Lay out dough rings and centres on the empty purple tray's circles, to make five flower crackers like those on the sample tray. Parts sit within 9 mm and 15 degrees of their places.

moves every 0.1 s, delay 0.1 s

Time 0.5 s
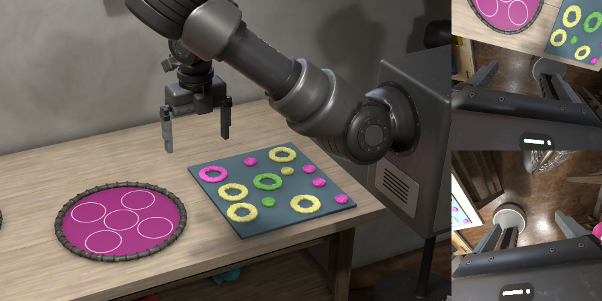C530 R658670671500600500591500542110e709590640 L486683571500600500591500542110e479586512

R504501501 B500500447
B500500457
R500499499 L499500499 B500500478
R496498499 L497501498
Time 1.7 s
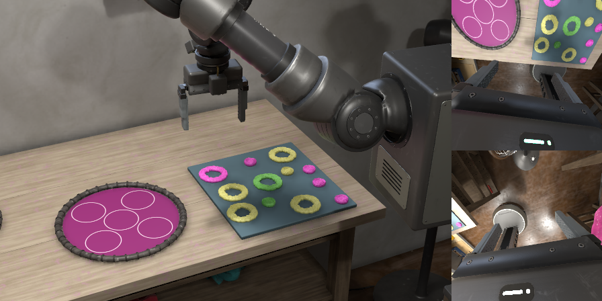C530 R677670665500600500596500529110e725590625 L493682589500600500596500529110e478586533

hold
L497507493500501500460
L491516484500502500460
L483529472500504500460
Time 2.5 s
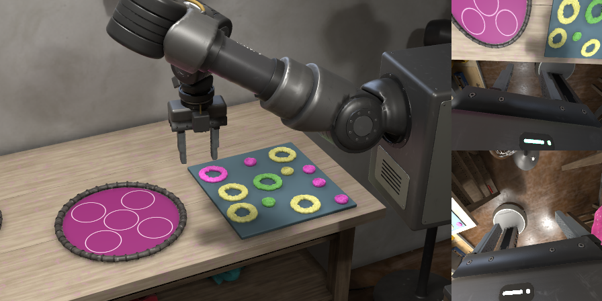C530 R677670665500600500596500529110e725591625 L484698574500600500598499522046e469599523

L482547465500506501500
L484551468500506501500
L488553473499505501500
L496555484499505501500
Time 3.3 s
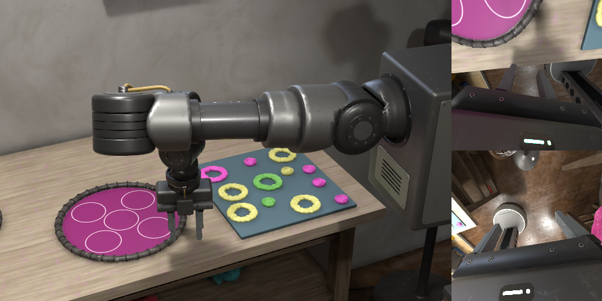C530 R677670665500600500596500529110e725591625 L478734560501600500600499508042e459638509

Re500500500 L507501506e500536499
L506500506e499527504
L506500509500502500500e499520508
L507501510e498514512
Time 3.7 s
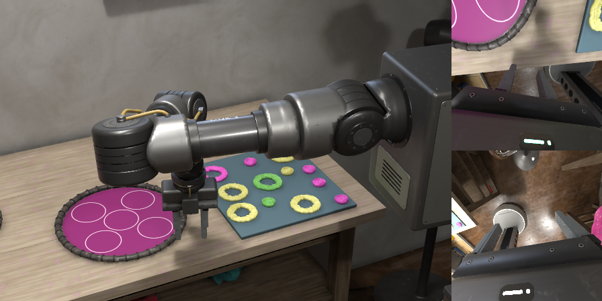C530 R677670665500600500596500529110e725590625 L481735562500600500600500508042e459650509

L508502509e497506513
L506501509500501501500e497502513
L505500508e497499511
L506500508500501500500e498501512
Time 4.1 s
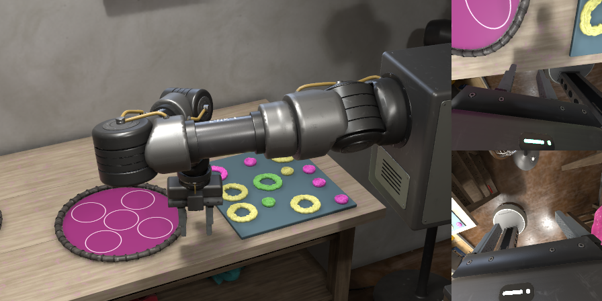C530 R677670665500600500596500529110e724590625 L484735566500600500600500506042e458653513

L507501508e498500512
L513502516500502500500e497502525
L520502526500503500500e497502540
L525502535500504500500e499504553
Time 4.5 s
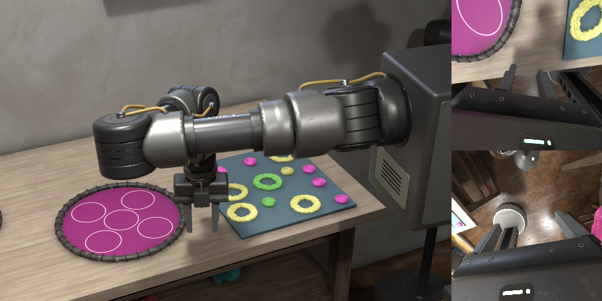C530 R677670665500600500596500529110e724590625 L487736571500600500600500504042e457654519

L530502542500505500500e502503562
L534503546500505500500e507500570
L537503550500505500500e512492576
L536502550500505500500e517484574
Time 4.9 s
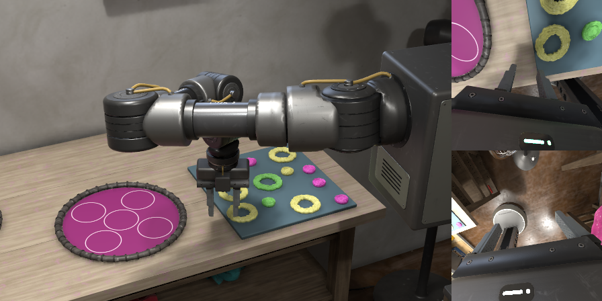C530 R677670665500600500596500529110e725590625 L499737587500600500600500498042e458655543

L536502551500506500500e523479573
L536502551500506500500e528477569
L536502551500506500500e532476565
L535502550501505500500e535484557
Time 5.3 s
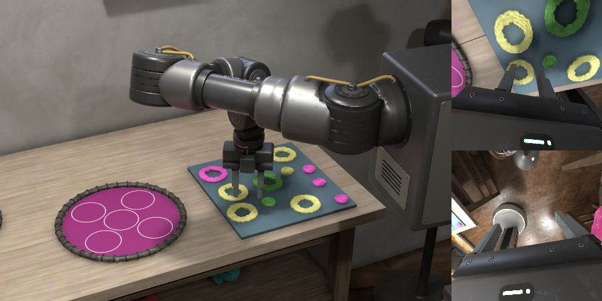C530 R677670665500600500596500529110e724591625 L513738606500600500600500490042e467648571

L535502550501505500500e536492551
L535502550500506499500
L536501551500506499500
L535502549500505500500
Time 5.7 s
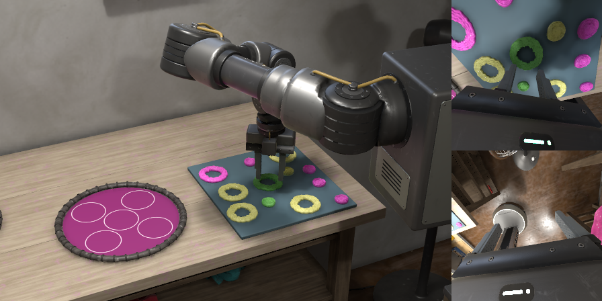C530 R677670665500600500596500529110e724590625 L527738626500600500598500483042e481643592

L530501541501504500500
L522500531501504500500
L511500516
L504500506
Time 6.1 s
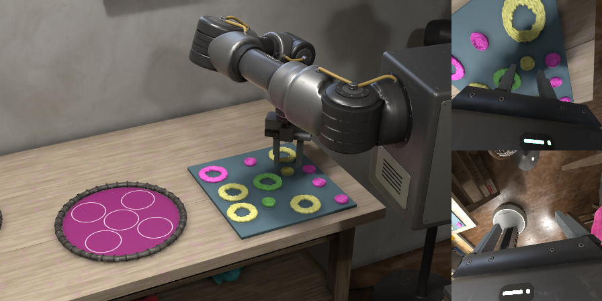C530 R677670665500600500596500529110e724591625 L538739641500600500597500477042e495645604

hold
hold
hold
L499507500
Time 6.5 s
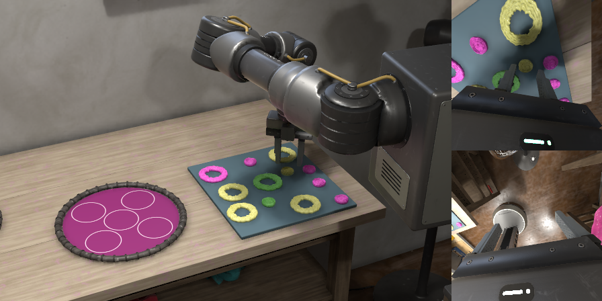C530 R677670665500600500596500529110e724591625 L538739641500600500597500477042e496645606

L497513500
L497516499
L498514499500500500492
L500510499
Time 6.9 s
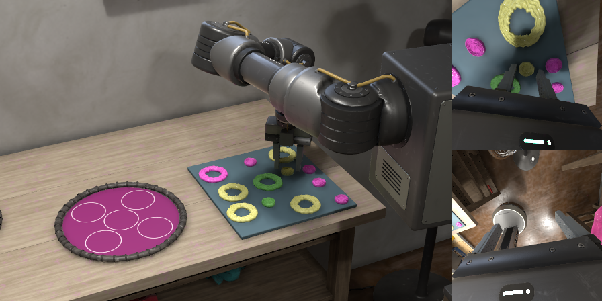C530 R677670665500600500596500529110e725591625 L537744641500600500597500477042e496648606

L500506500
L500503500
L500501500
hold
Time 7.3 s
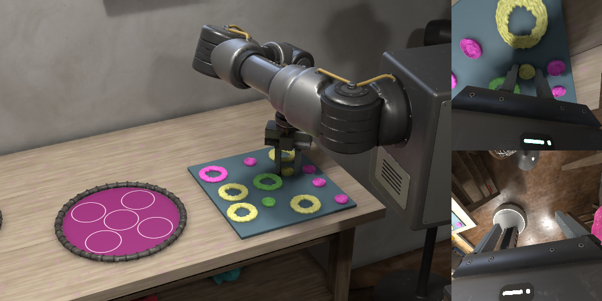C530 R677670665500600500596500529110e725591625 L537746641500600500597500477034e496650606

hold
L500500500500500500497
hold
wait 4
L500493500e500492500
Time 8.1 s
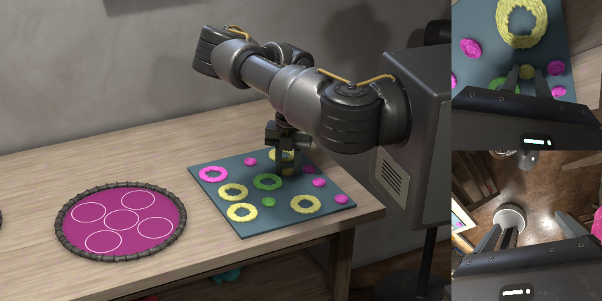C530 R677670665500600500596500529110e724591625 L537746641500600500597500477031e496650606

L498486499
L489481495
L476483488
L461488481
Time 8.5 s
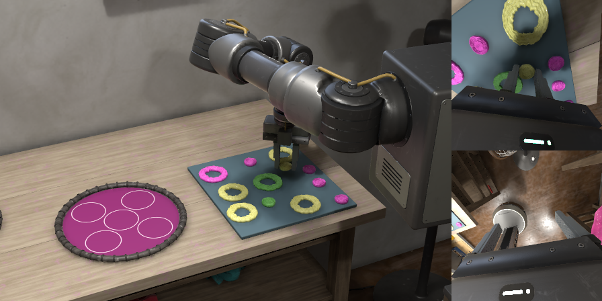C530 R677670665500600500596500529110e725590626 L535741640500600500597500477031e495646605

L450496475
L444500473e461496460
L444500473e463495458
L444499473e468495458
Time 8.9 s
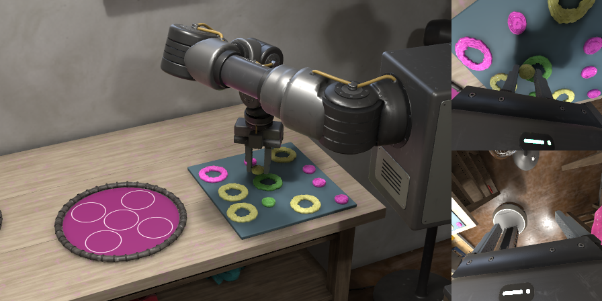C530 R677670665500600500596500529110e725590625 L516739631500600500597500477031e481644592

L445499473e469496456
L444501472e473498456
L444500473e475499455
L444500473e480499458
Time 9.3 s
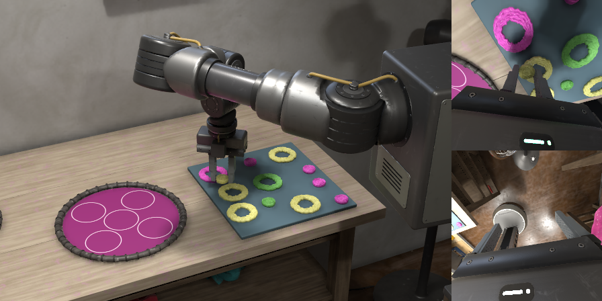C530 R677670665500600500596500529110e725590626 L494739621500600500597500477031e469642575

L444499473
L445500473
L444500473
L444500474
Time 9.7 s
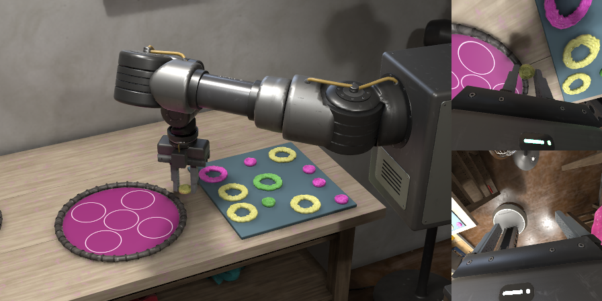C530 R677670665500600500596500529110e725591625 L473739610500600500597500477031e462642559

L445500473e493499471
L445502473
L446503474
L455506478
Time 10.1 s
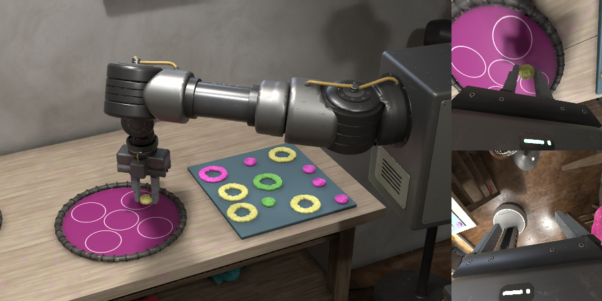C530 R677670665500600500596500529110e725590625 L451739600500600500597500477031e458642547

L466506484
L481504491
hold
hold
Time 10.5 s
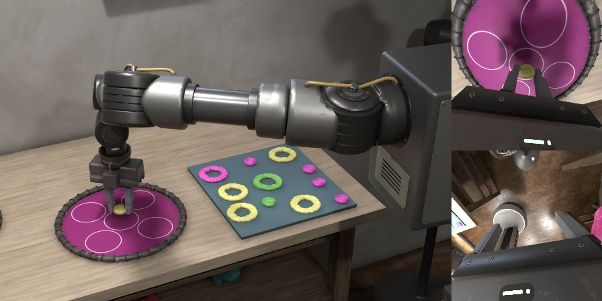C530 R677670665500600500596500529110e725590625 L439741595500600500597500477031e458644543

hold
hold
L500506501
L500512501
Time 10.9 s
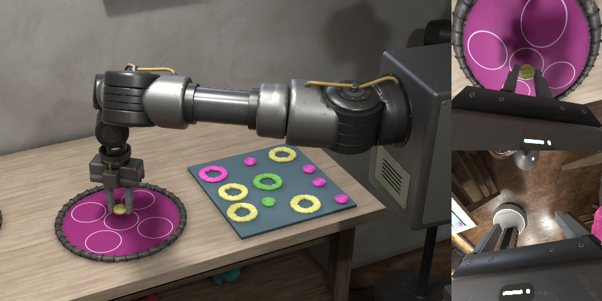C530 R677670665500600500596500529110e725590625 L439741595500600500597500477031e458644543

L501515500
L501513500
L500508500
L500505500500500500508
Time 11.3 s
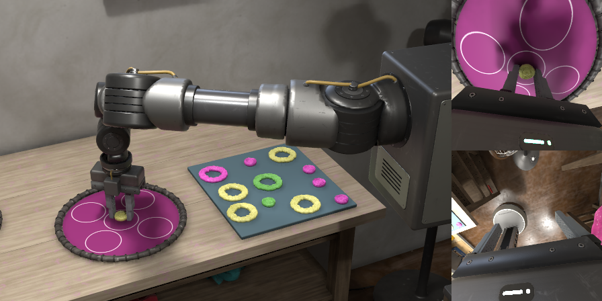C530 R677670665500600500596500529110e725590625 L440746595500600500597500477031e458646545

L500502500
hold
hold
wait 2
L500492500
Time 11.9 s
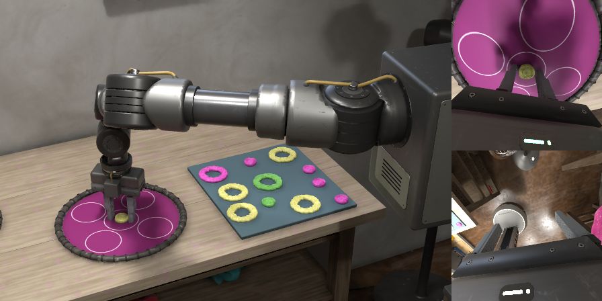C530 R677670665500600500596500529110e725590625 L439747595500600500597500477039e458647545

L502485501
L509481508
L519482516500501500540
L531486527500502500540
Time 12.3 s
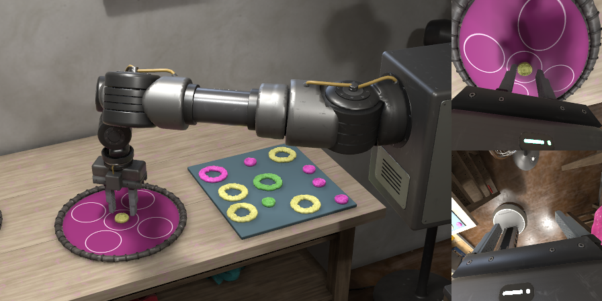C530 R677670665500600500596500529110e725590625 L441742597500600500597500477039e458645544

L539490534500502500540
L544496537500503500534
L545499537e509497534
L545500538500503500500e512498538
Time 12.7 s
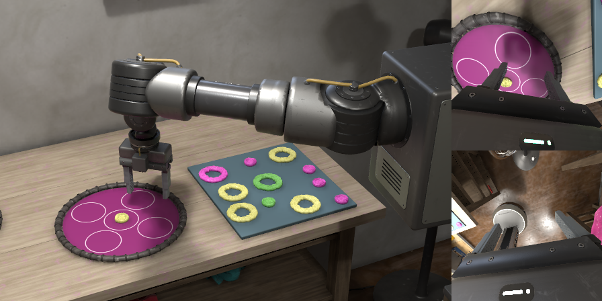C530 R677670665500600500596500529110e725590625 L456739609500600500596500474082e460644553

L544499538500503500500e514496540
L544500538
L545500538500502499500
L544501537500503499500
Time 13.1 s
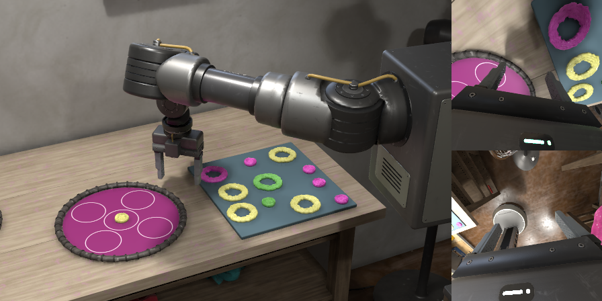C530 R677670665500600500596500529110e725590626 L474739624500600500596500471082e465642568

L543500536
L536500531500502500500
L527501523500502500500
L514500513
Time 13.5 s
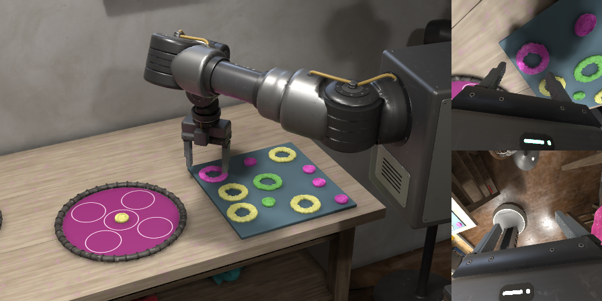C530 R677670665500600500596500529110e725590626 L489739637500600500595500468082e473644583

hold
hold
hold
hold
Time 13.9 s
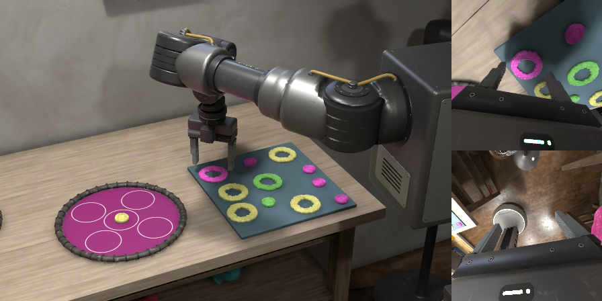C530 R677670665500600500596500529110e725590626 L491739639500600500594500467082e476644586

L500506499500503500500
L500512499500505500500
L500516499
L500514500501502500492e501504502
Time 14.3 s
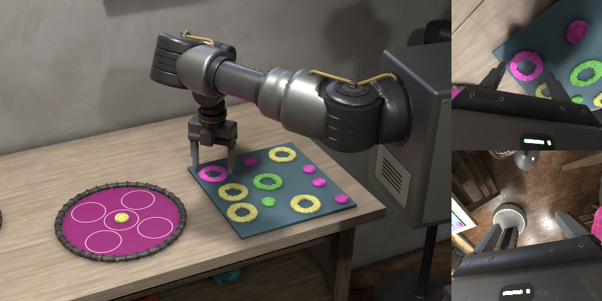C530 R677670665500600500596500529110e725590626 L491742639500600500593500463082e476646586

L500510500e500503502
L500506500
L501503500500500500500
L500501500
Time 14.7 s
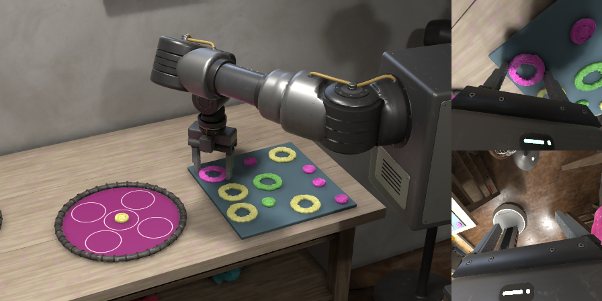C530 R677670665500600500596500529110e725591625 L491746639500600500593500462074e476647587

hold
hold
hold
L500500500500500500497
hold
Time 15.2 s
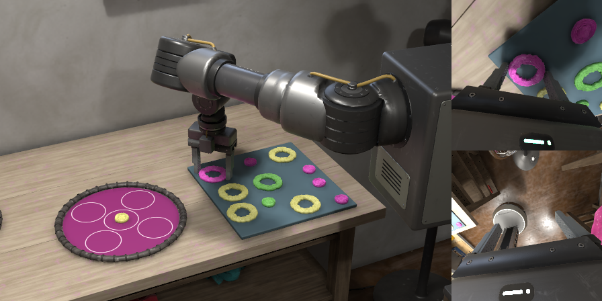C530 R677670665500600500596500529110e725590625 L491746639500600500593500462074e477648587

hold
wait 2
L500493499
L499486498
L491481492500499500500
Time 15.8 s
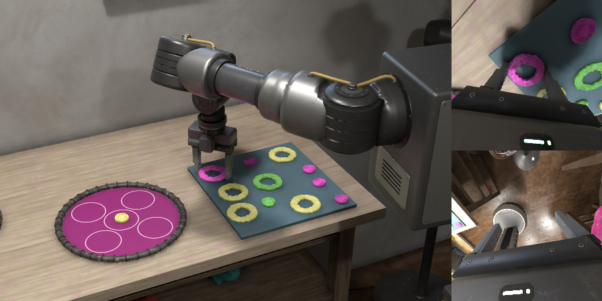C530 R677670665500600500596500529110e725590625 L491744639500600500593500462071e476647587

L481483484
L469488473500497500500
L461495466500496500500
L456500462500496500500e477497459
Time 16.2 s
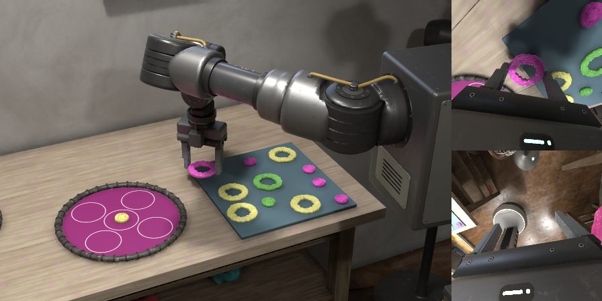C530 R677670665500600500596500529110e725590625 L483739632500600500594500465071e472644580

L455500463500496500500e480496460
L456500463500496500500e483497461
L457500462499496500500
L457500462500497500500
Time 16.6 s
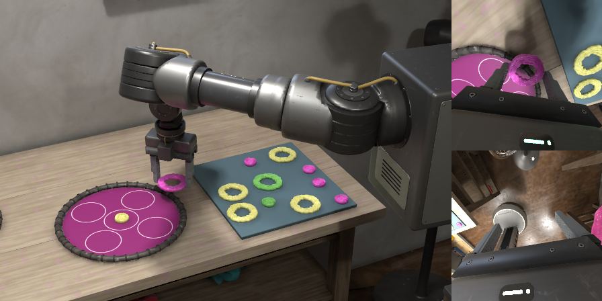C530 R677670665500600500596500529110e725591625 L466739617500600501595500470071e464643564

L456500462500497500500
L455502462500496500500
L457503464500496500500
L465505469500497501500
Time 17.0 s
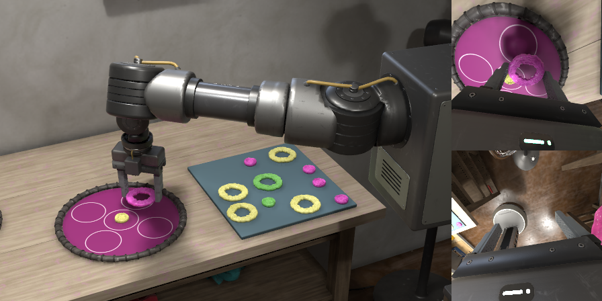C530 R677670665500600500596500529110e725591625 L449739603501600501597499474071e459644550

L474506477499498501500
L486504487
L494502495500499500500
hold
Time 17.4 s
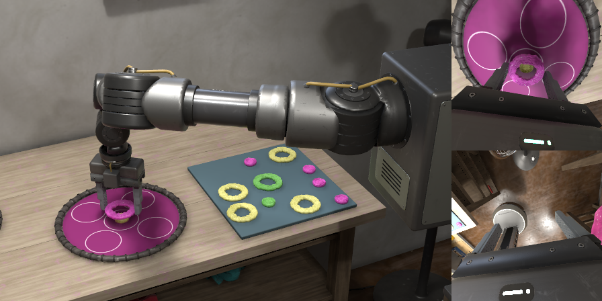C530 R677670665500600500596500529110e725591625 L439741595500600500597500477071e458645543

hold
hold
hold
L500505501
L500510501
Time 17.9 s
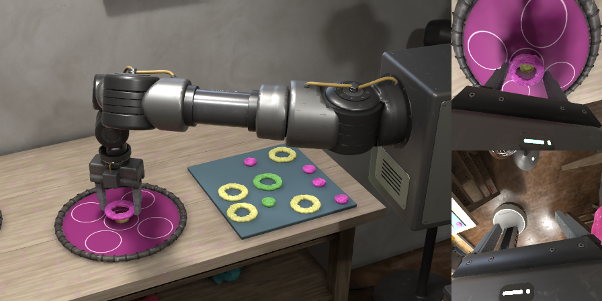C530 R677670665500600500596500529110e724591625 L439741595500600500597500477071e458645543

L500512500e501501505
L501510500
L501508500
L500507499
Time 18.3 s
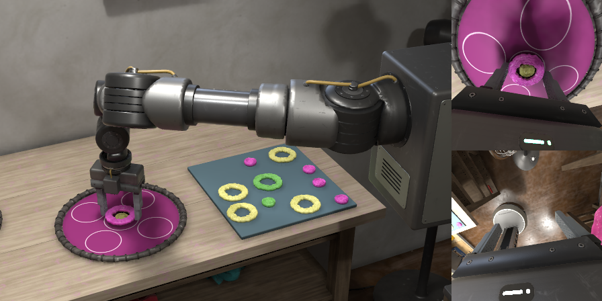C530 R677670665500600500596500529110e725590625 L440745595500600500597500477071e458646545

L500504500
L500502500500500500507
L500501500
hold
